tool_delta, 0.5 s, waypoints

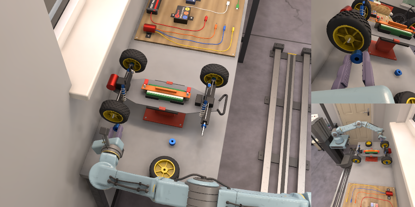R -147 1166 669, 19 16 97, 89 -44 -10, 24. Base. Camera 1301, -1 83 55, 100 2 0

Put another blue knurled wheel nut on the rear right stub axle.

R514475509487527462492 B500500500
